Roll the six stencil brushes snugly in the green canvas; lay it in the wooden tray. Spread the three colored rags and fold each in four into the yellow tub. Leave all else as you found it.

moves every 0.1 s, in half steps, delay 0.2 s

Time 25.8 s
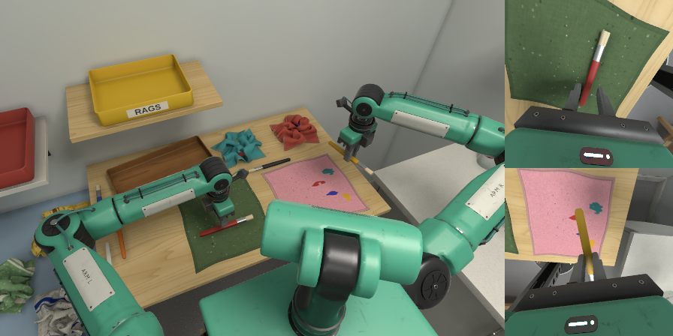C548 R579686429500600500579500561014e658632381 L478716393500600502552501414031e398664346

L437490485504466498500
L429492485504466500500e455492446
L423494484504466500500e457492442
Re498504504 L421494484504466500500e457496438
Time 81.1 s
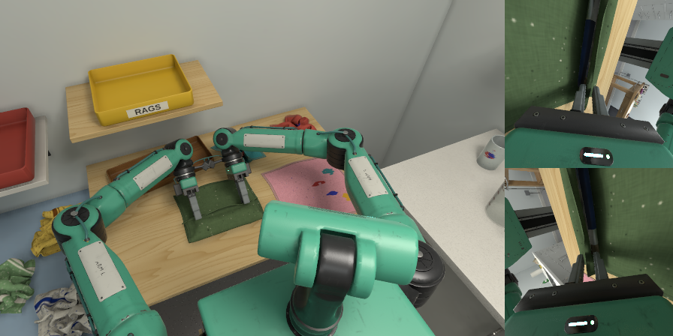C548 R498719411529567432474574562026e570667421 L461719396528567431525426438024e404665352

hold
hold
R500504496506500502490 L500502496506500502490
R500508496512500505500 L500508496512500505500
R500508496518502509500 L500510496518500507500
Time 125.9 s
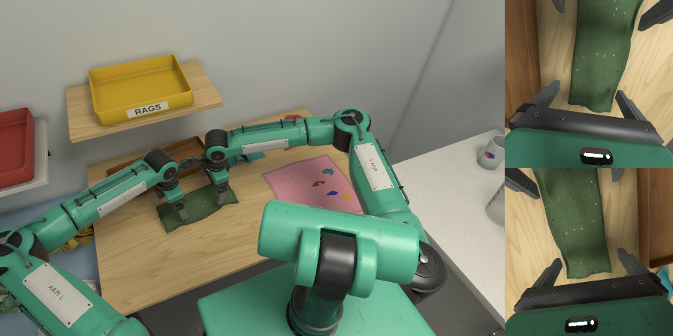C548 R470718424486599504452490587110e570650421 L443717410505599513548509413110e383653329

R502508498494500496500 L500508498494500496500e506504510
R502500498e498508500 L502500498
Re496508500
hold
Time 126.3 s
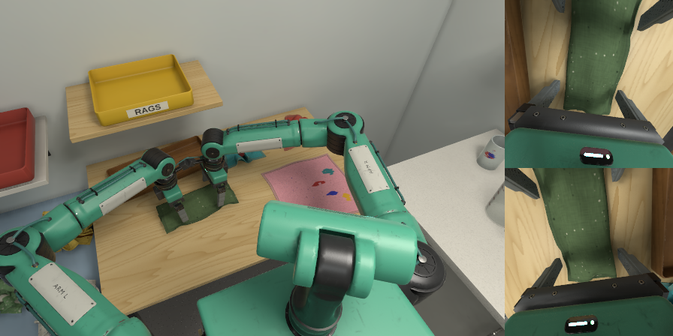C548 R470721424491599495452500588110e567652421 L443721410510599505548499412110e384657331

hold
hold
hold
hold
hold
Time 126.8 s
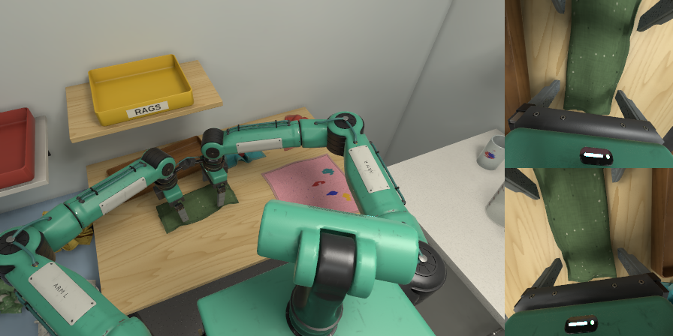C548 R470722423491599495452500588110e567652421 L443721410510599505548500412110e384656331

L502498500
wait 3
R502506500 L502504498500500502500
R502514500 L502512498
R502516500 L500516500
R500516500 L500516500
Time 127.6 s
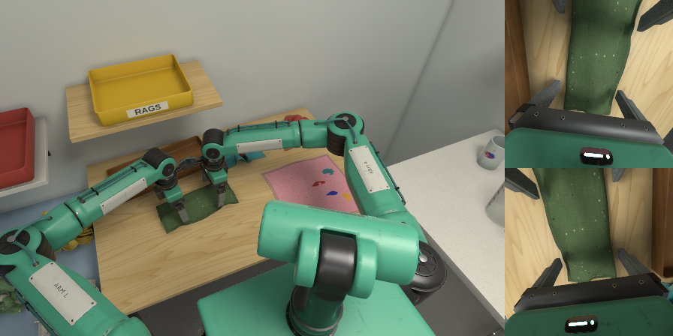C548 R470723424491599495452500588110e567653421 L443722410509599505548500412110e385656332

R500516500 L500516500
R502514500 L502516498
R502508500 L502508498
hold
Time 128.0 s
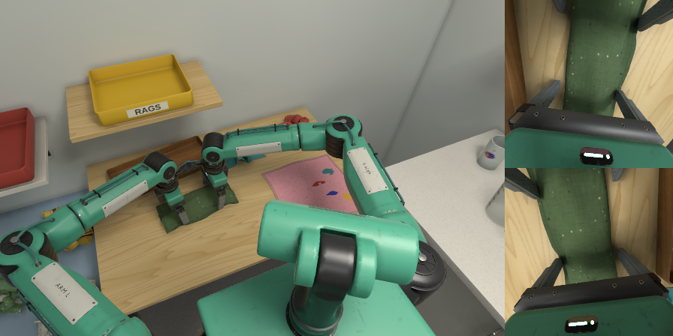C548 R470727424491599495452500588110e567655421 L443726410509599505548500412110e385658332

hold
hold
R505498490498502502483 L506498492500502500483
R509496482 L509498484
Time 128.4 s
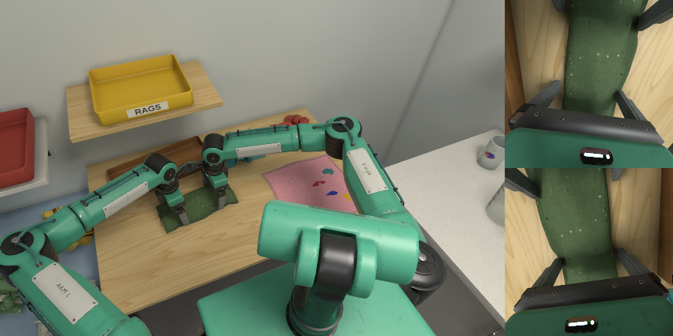C548 R470727424491599495452500588110e566656421 L443726410509599505548500412110e385659332

R515496473500502500500 L513498475500502500500e496494494
R518496469500504500500 L517498471500504500500
R520498465 L518498469500504500500
R520500465500502500500 L520500469500504500500
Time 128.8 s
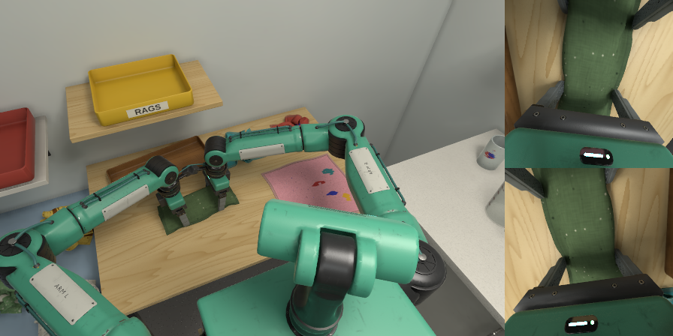C548 R472727420490599495454500589093e568656421 L445726407509599505546500411093e384658331

R520498467500504500500 L520498469500504500500
R520498467500504500500e516492501 L518498469
R522498465500504500500 L521498471500504500500
R524498465 L521498471
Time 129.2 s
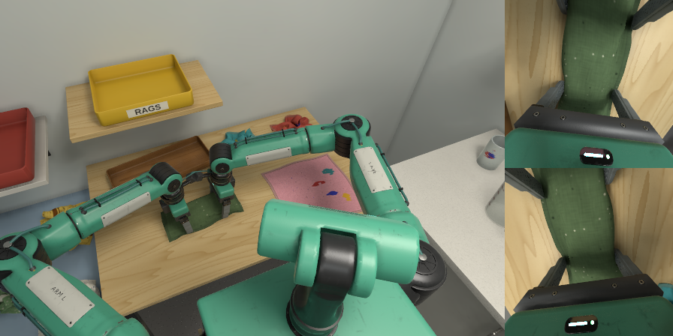C548 R476727413490599495456500590093e572655422 L449727400509599505544500410093e383658329

R522498467500504500500 L521498471500504500500
R522498469 L523498471
R524498469500504500500 L523498471500504500500e502494504
R524498469 L523498473
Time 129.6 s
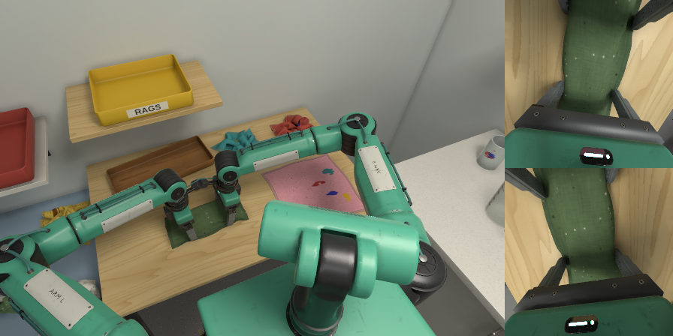C548 R481727406490599496459500591093e576654422 L453727394509599505541501409093e382658327

R523498471498502500500 L523498475498504500500
R523498473498502500500 L523498475
R519500479500502500500e508496500 L517498481500502500500
R513500485500502500500 L511500487
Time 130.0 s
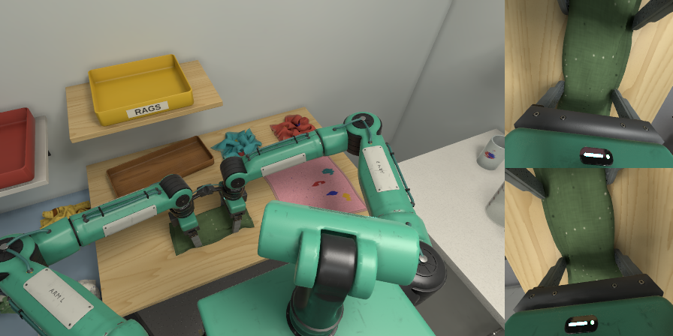C548 R485727400490599495461500592093e580654422 L458726389509600504539500408093e382657327

R506498492 L506500492
hold
hold
hold
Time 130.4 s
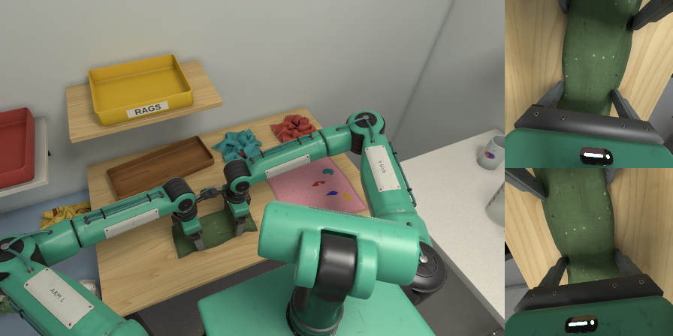C548 R487727397490599495462500592093e581653422 L459727386509599504539500408093e382658328

R502490498500500500507 L500488500500500500507
R504478500 L498476500
R506468502502500498500 L498468498
R508464500502500496500 L498464496498502500500
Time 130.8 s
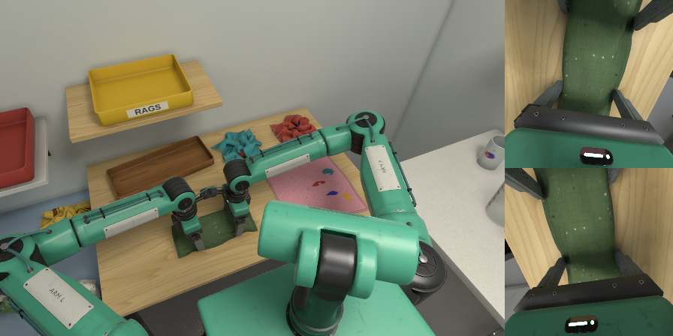C548 R488726397490599495462500592100e581653422 L459725387509599504539500408100e382657328

R510466494502500496500 L497464488498502504500
R513472487504500494500 L499470480498500506500
R513480485504500494500 L501478480498500506500
R509486488502500496500 L501486482498500504500
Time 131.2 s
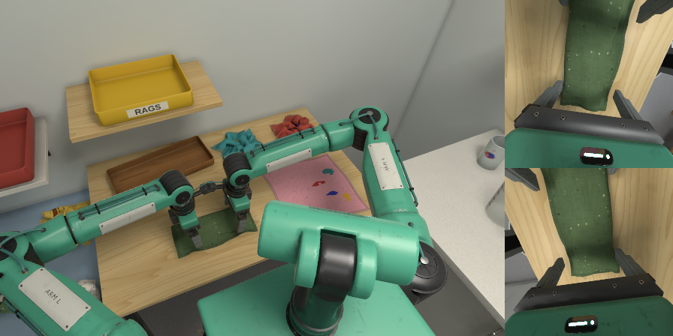C548 R489719397492600497462500592100e582649422 L458718385507600503538500407100e381654327

R506492492 L502494490
R504496496
L502498498
L502498498
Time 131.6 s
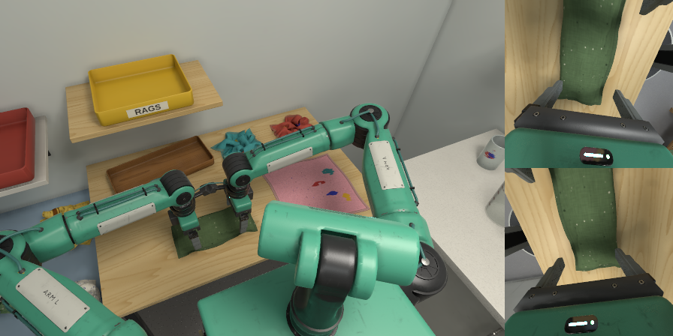C548 R491717395495600498462500592100e582646421 L458716382505600502538500408100e381652326

R502498498500500500460 L502498496500500500460
R507500490500500498460 L503498488498500502460
R511500481502500498460 L505500478498500504460
R515504473502500496460e494492498 L507504472498500504460e498494502
R517508471502500494469 L506508468498500506469
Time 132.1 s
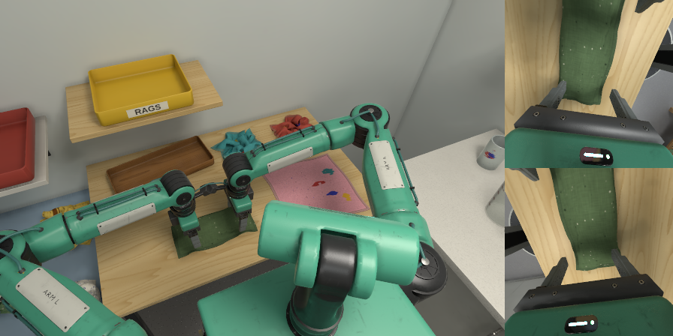C548 R491717394496600498462500592075e582646421 L459716381505600502538500408075e381652326

R515512475502500496500 L505512470498500506500
R511516483502500496500 L503516476
R509522490 L503520484498500502500
R506524492 L503524488
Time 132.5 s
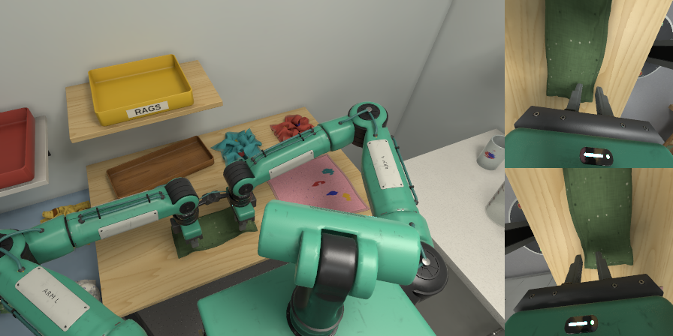C548 R494719389499600499462500592026e580645421 L460718375501600500538500408026e381651326

R504522494 L504522492
R502516496 L502516494
R502508498
L502502498
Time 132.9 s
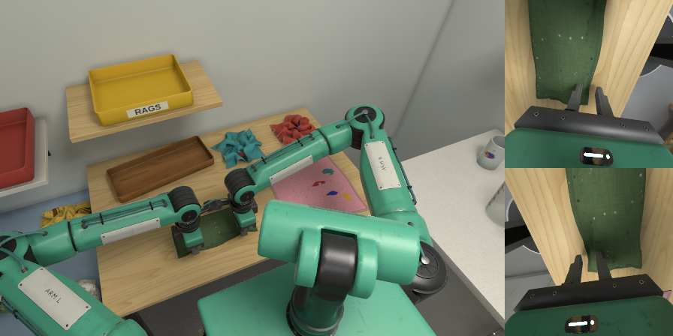C548 R496724388500600500462500592026e579647422 L460723373500600499538500408026e381654326

hold
hold
R502500500 L500500498
R502504500 L500502498
R502506498 L502506498
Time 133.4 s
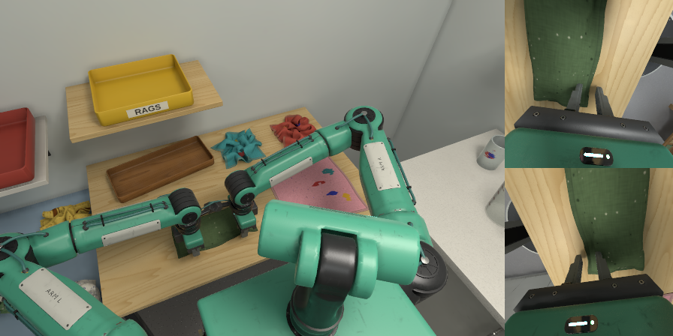C548 R496725387500600500462500592026e579648422 L460724373500600500538500408026e381654326

R502508498 L502508500
R502508498 L502508500
R502508500 L500510500502498500500
R502506500 L500512500
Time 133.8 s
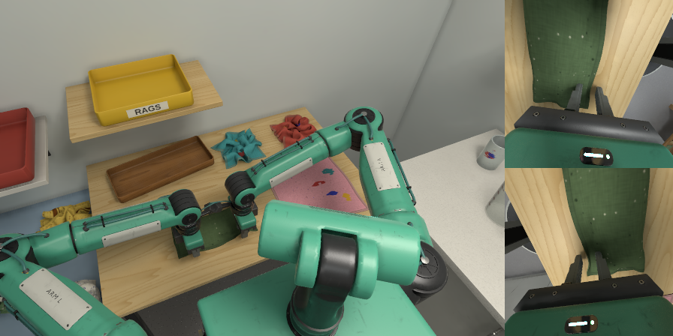C548 R496726387500600500462500592026e579649422 L460725373500600500538500408026e381655326

R502504500 L500514498
R500502500
hold
hold
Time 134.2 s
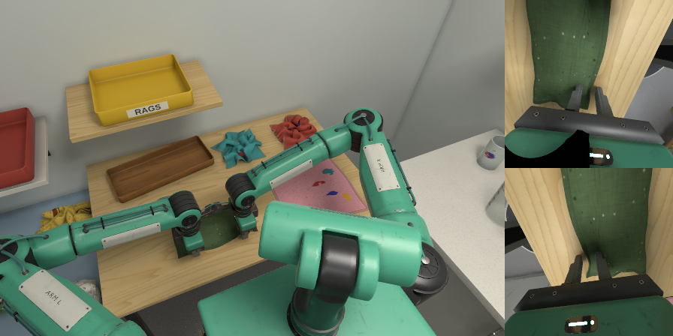C548 R496728387500600500462500592026e579650422 L460725373500600502539502408025e381655326

hold
L500510498
R500500500 L500506498
R502502500 L500504498
hold
R502500498502500502500 L502502498
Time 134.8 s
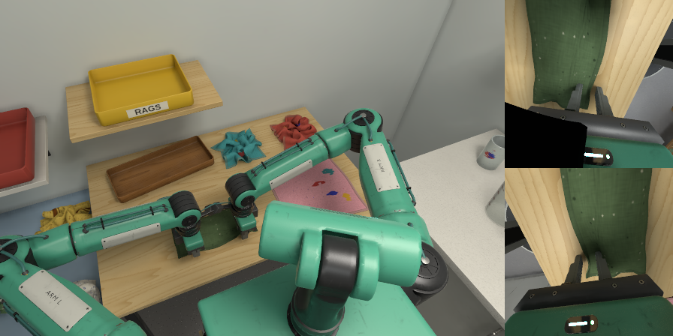C548 R496728388500600500462500592026e579650422 L460725373500600502539502408025e381655326

hold
R500502500500500500500 L500502500498500500500
hold
R502500498
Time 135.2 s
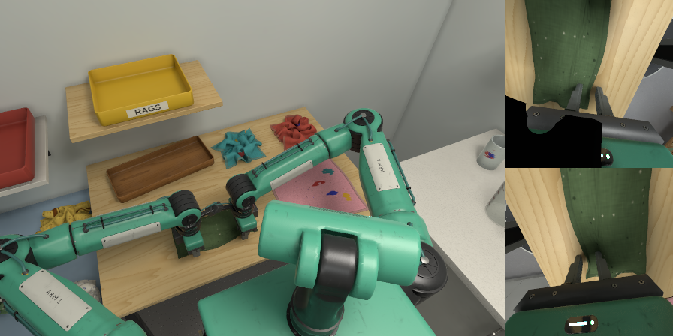C548 R496728387499600501462499592026e579650422 L460725373500600501539501408026e381655326

hold
hold
R500500500500500500497 L502502498500500500497
L500502500
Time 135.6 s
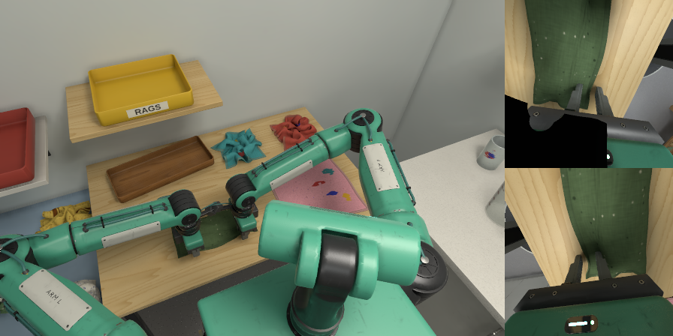C548 R496728387500600500462499592026e579650422 L460725373500600501539500408025e381655326

R500500500500500500497 L500502500498500500497
R500500502 L500500500498500500497
R500500502500500500497 L500500502500500500497
L500498502502500500497
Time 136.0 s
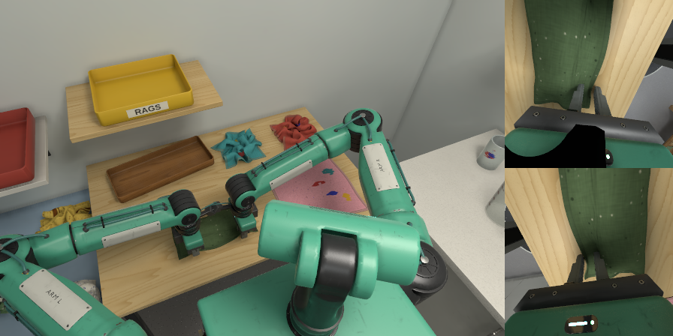C548 R496728388500600501462499592020e579650422 L460726373500600500539500408019e381656326

R502502500500500500497 L500498500500500500497
L500500500500500500497
R500502502500500500497 L500502502500500500497
L500504502500500500497
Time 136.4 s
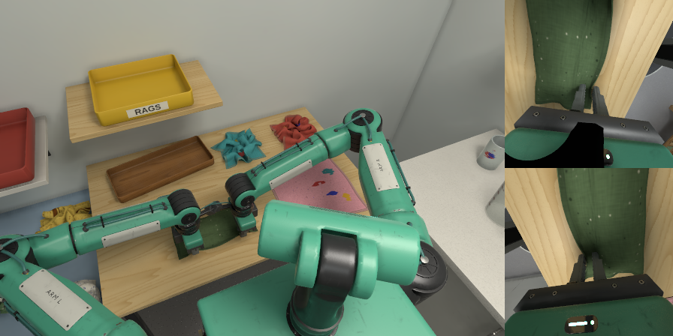C548 R495728388500600501462499592014e579650422 L459726373500600500539500408013e381656326

R500502500498500500497 L500504502500500500497
R500502502
R500502502500500500497 L500502500500500502497
L500502500
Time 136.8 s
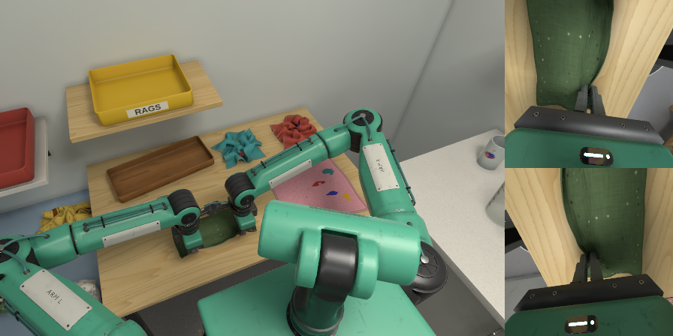C548 R495728389500600500462500592006e579650422 L459727374501600500539500408007e381656326

L500502502
R500502502
L500502502
hold
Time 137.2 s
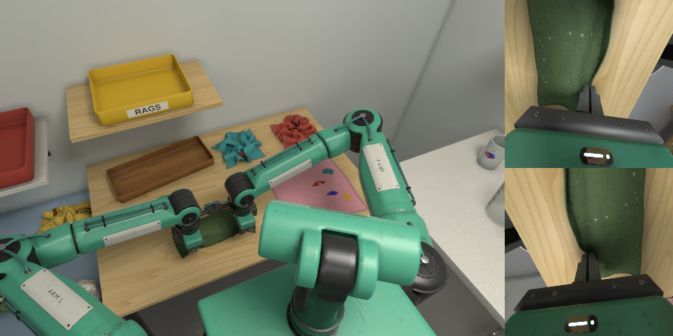C548 R495728389500600500461500592002e579650422 L459727374500600500539500408002e381656326

hold
hold
R502502502500500500497 L502502500500500500497
L502500498
R502492498 L502492496
